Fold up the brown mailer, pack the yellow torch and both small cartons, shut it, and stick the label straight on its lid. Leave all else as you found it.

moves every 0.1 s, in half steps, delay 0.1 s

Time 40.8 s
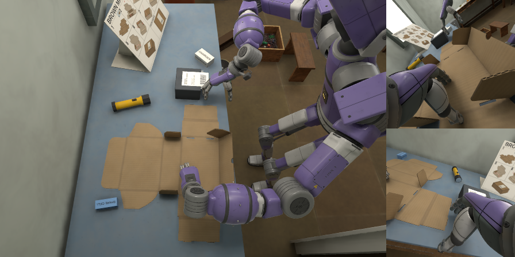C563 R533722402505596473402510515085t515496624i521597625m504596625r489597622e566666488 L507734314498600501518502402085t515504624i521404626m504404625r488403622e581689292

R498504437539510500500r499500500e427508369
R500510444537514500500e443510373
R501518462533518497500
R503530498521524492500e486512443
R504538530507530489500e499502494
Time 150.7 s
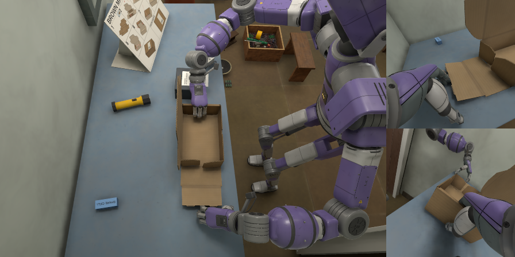C563 R516733391501599488510488401003t516540622i521559624m504558624r488558621e557670473 L530731290511593536599487504086t515503625i521403625m504403625r487403621e621695279

hold
R501504497
hold
hold
R501502495503504501500t500514494i499489496m501496498 L500502504
R502500492507506500500t500499500i500499500m500499500r500499500 L499500505
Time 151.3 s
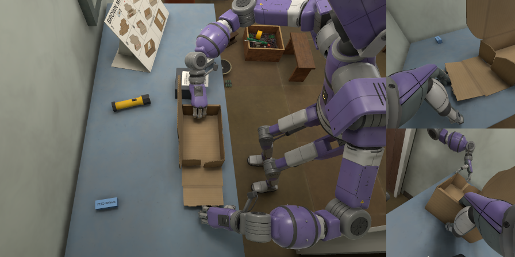C563 R516734391501599488512488401003t516540622i521559624m504558624r488558621e557670473 L531731291511592536599486505086t515503625i521403625m504403625r487403621e622695279

R503498489510508501500i500501500m500501500r500501500 L499502505
R504498486512510500500t500499500i500502500m500502500r500502500 L499502505i502501501
R502498487510510501500t500501499i500503500m500503500r500504500 L500502504
R502500487507508500500t500502499i500504500m500504500r500504500 L500498504503504501500
R501506490i500502500r500503500 L501488506507508508500
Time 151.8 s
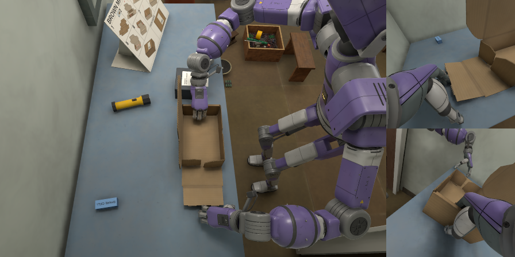C563 R516733389500600496504496400013t515533623i521560624m504560624r488560621e555667472 L530731291511592536599486505086t515503625i521403626m504403625r487403621e622695279

R501512495503502501500t501505498i501500500 L502476511512514514500
R502518496t501507497i500499500 L501468513516522516500i503501500
R503520498t501509497i500499500 L498464513517528518500
Rt501510497 L495466512515532519500
R503520501t500504500i500503501m500502501r500499501 L495466515512534521500
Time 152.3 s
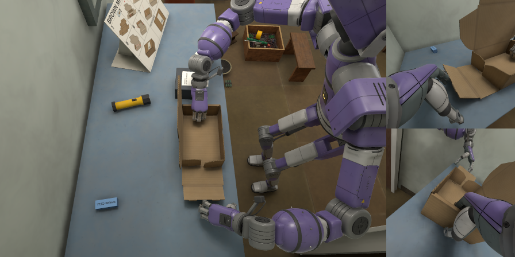C563 R516734388499600498502498400018t515529623i521561623m504563624r488563621e554667471 L530724293506589545600498491086t515503625i522403626m504403625r487403621e623696280

Rt501510498i500499500m500500501r500498501 L493466516508536521500i501501500
Rt501517496i500496500m500498500 L491466517504536519500
Rt502520494i500495499 L488466516502536520500
Rt502518495 L489470518501534518500i500501500
Rt501514496i500497499 L487472521500534521500
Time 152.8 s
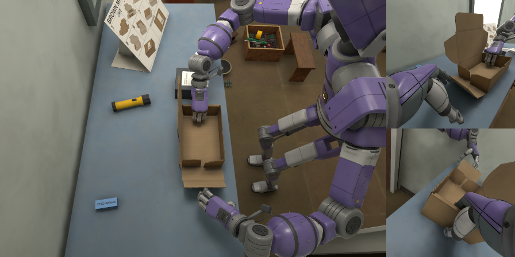C563 R516734388499600497502497400017t515529624i521561623m504561624r488561622e554667471 L529714298505587549590518459085t515503625i522404626m504403625r487403621e614695280

Rt501510498i500500501m500501501 L486474524500532521500i499499500
Rt500504499i500504502m500503502 L485476527499532519500
Rt500501500i500506503m500504502 L485478530498534520500i500498499
Rt500499500i500507502m500504502 L483480535495534519500i500498499
Ri500508503m500505502 L485482541492534518500
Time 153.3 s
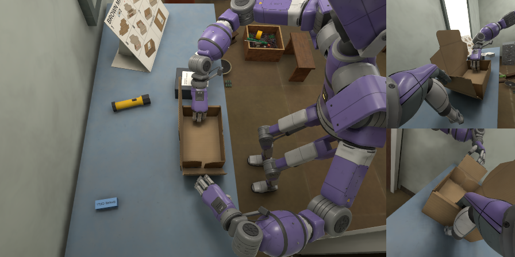C563 R516734388499600497502497400012t516532623i521557622m504560623r488561622e554667471 L526709304504588547572530438085t515503625i521405626m504403625r487403621e607694281

Ri500506503m500503502r500499500 L484482544491534517500
Rt500500501i500507503r500498500 L483482547489534518500i501498500
Rt500500501m500503502 L481486550487534517500i501498500
L481492555485532513500
L482494557484532512500i500498500
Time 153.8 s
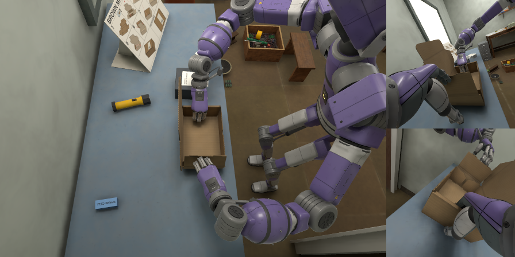C563 R516734388499600497502497400012t516531624i521557623m504560623r488559622e554667471 L522704316502593536541532415086t515503625i521403625m504403625r487403621e594692285

Rt500499500 L483496554482532513500
L481502550481532511500
L481506543479530508500
L481510543476530507500
L484508540477528509500
